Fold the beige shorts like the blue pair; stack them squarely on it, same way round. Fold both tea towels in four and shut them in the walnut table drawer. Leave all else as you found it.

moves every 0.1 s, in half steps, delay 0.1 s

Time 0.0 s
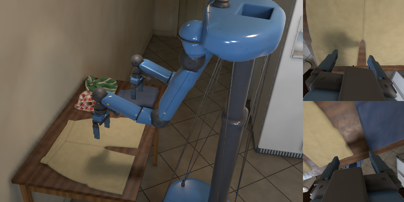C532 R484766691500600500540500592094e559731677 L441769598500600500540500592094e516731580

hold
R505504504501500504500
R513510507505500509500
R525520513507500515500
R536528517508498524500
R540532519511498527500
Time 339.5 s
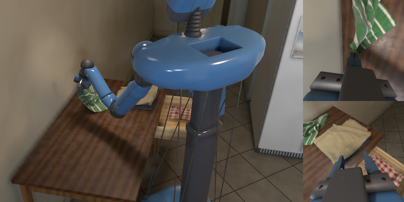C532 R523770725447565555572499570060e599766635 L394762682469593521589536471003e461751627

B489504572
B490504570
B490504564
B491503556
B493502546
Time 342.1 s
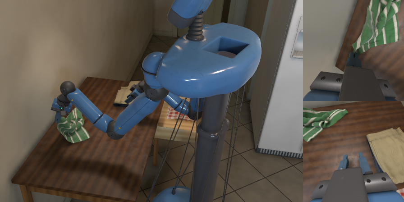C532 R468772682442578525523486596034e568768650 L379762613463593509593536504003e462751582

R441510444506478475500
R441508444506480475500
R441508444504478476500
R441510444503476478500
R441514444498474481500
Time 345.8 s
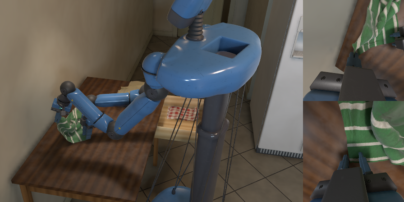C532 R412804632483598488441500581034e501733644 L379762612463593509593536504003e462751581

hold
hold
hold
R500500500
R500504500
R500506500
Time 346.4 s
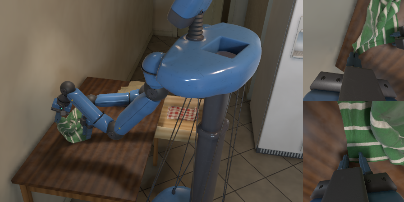C532 R412804632483598488441500581034e501733644 L379762612463593509593536504003e462751581

R500506500
R500504500
R500504500
R502504499
R502502499
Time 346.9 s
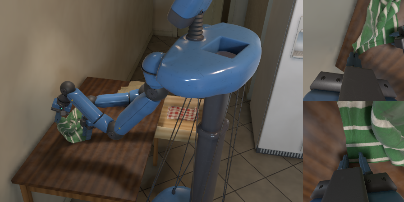C532 R412805632483598488441500581034e500732644 L379762612463593509593536504003e462751581

hold
hold
R500502500
R500504500
R502506499
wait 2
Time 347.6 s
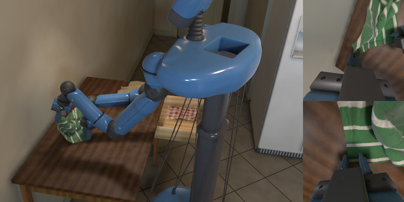C532 R412805632483598488441499581034e500732644 L379761612463593509593536504003e462751581

hold
R500506500500500500490
R500506500500500500490
R502508499500500500490
R503506500500500500490
hold
R501508502
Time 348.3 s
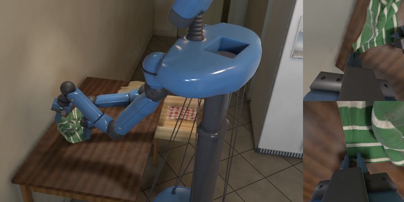C532 R412805632483598488441499581024e500732644 L379761612463593509593536504003e462751581

hold
R503508500499500498497
hold
hold
hold
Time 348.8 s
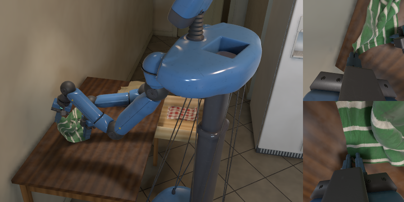C532 R412805632483598488441500581016e500731644 L379761612463593509593536504003e462751581

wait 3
R503508500500500500492
R503508500500500500492
R503508500500500500492
hold
hold
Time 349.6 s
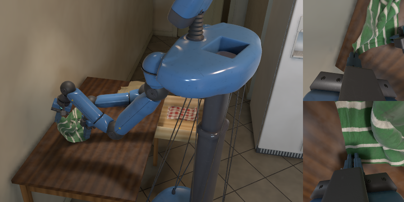C532 R412805632482598488441499581006e500732644 L379761612463593509593536504003e462751581

R503508500499500498495
hold
hold
hold
hold
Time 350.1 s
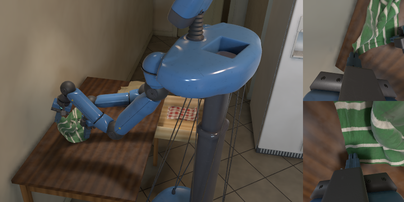C532 R412805632483598488441500581002e500732644 L379761612463593509593536504003e462751581

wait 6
R504494502504500502500 L500500500503500500500
R507476502508498504500 L503500500506500501500
R507454502512494506500 L507500499506502501500
R509440505516492508500 L509498498508502501500
R513440510519494508500 L510498497511502501500
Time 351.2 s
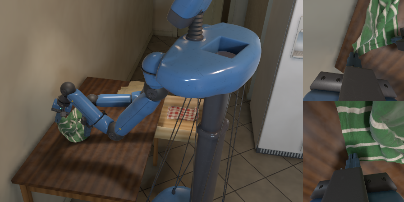C532 R413800633480598493440494580002e504737643 L380762612463592512593536504003e463752580

R514444512519494508500 L513498497511504501500
R515450513516492508500 L514500499510506500500
R516454518516492508500 L513500500511508501500
R518454524516494508500 L516500501513510500500
R522454528516494508500 L518500501513510500500
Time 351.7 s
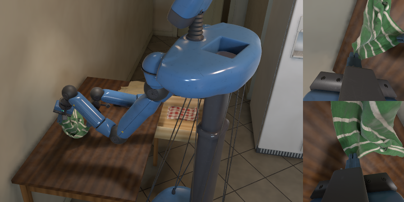C532 R417785636473596507436476573002e511744641 L383761612463590523593537504003e466755577

R525458532516492508500 L521500501511510501500
R527460538516492508500 L524500502511510501500
R530460542516494508500 L525498503513510500500
R531462547517494509500 L526500505513508500500
R533466553519492508500 L528498506512508503500
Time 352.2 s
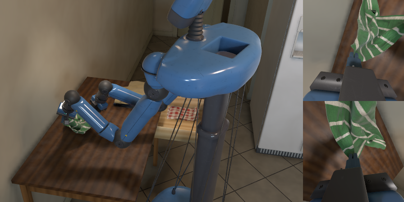C532 R424773646464591519434461564002e519750643 L389762612466586537593537499003e471758573

R536468556518492506500 L529500505511510501500
R538470559516494508500 L532500505513510500500
R537474560516494508500 L532500505513510500500
R529480551513494507500 L527500502508508501500
R523488536509496505500 L520498502506506501500
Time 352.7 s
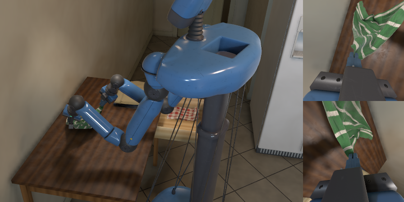C532 R434764661456584531433446551002e528756647 L397762614469581550592538495003e478762569

R512494519
R502498506 L503500500503500500500
hold
L500500500500500500500
hold
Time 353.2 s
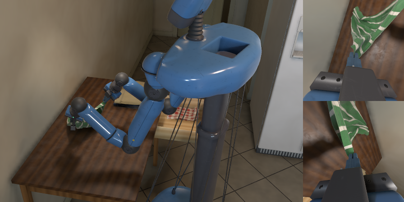C532 R437762666453582533433443548002e532758648 L400762614470579554592539494003e480763568

hold
hold
hold
R500494500 L499494498
R500484500e500484500 L499484498e500484500
R502472499e503470500 L500472500e503470500
